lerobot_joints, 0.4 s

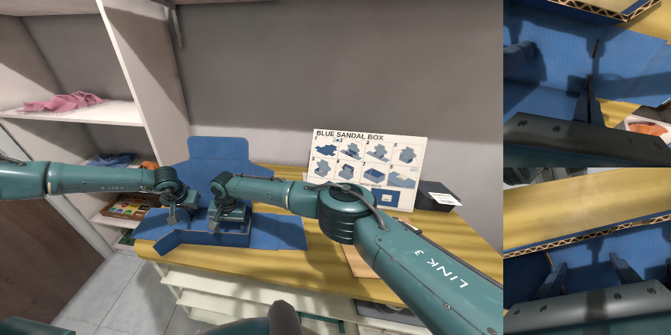R joints 79 -18 -104 50 88 -75 65, 459 145 23, 1 0 -100, -7 100 0, 80. L joints 97 58 -121 105 -112 54 -119, 492 301 55, 32 2 -95, -7 100 0, 2. Torso joints 396. Base. Head 9 35. Camera 114 13 541, 81 13 -58, 15 -99 0
{"right_j1.pos": 78.6, "right_j2.pos": -17.6, "right_j3.pos": -104.3, "right_j4.pos": 49.5, "right_j5.pos": 88.0, "right_j6.pos": -74.6, "right_j7.pos": 64.5, "right_grip.pos": 73, "left_j1.pos": 96.7, "left_j2.pos": 57.7, "left_j3.pos": -121.3, "left_j4.pos": 105.5, "left_j5.pos": -111.6, "left_j6.pos": 54.0, "left_j7.pos": -118.9, "left_grip.pos": 2, "t1.pos": 396.5, "forward.pos": 0.0, "left.pos": 0.0, "turn_left.pos": 0.0, "pan.pos": 8.8, "tilt.pos": 35.2}

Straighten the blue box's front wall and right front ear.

{"right_j1.pos": 87.3, "right_j2.pos": -11.2, "right_j3.pos": -100.9, "right_j4.pos": 61.0, "right_j5.pos": 92.3, "right_j6.pos": -79.5, "right_j7.pos": 67.9, "right_grip.pos": 73, "left_j1.pos": 95.7, "left_j2.pos": 56.9, "left_j3.pos": -121.6, "left_j4.pos": 103.9, "left_j5.pos": -110.5, "left_j6.pos": 53.2, "left_j7.pos": -120.2, "left_grip.pos": 0, "t1.pos": 395.5, "forward.pos": 0.1, "left.pos": -0.1, "turn_left.pos": 0.0, "pan.pos": 8.8, "tilt.pos": 35.2}
